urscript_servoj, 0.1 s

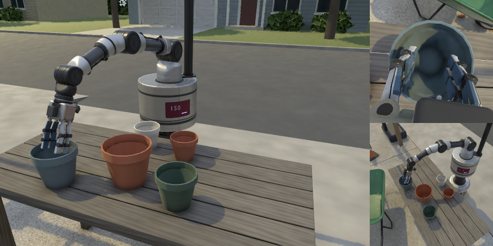R joints 53 71 40 0 45 0, 489 -616 151, 24 -32 -92, -80 -60 0, 59. Torso joints 22. Camera 1500 -553 626, -84 37 -39, 40 92 0
servoj([0.9309, 1.2356, 0.6970, 0.0016, 0.7939, -0.0019])
rq_move(130)
set_torso([0.022])

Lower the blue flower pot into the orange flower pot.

servoj([0.9307, 1.3687, 0.5590, 0.0015, 0.7929, -0.0018])
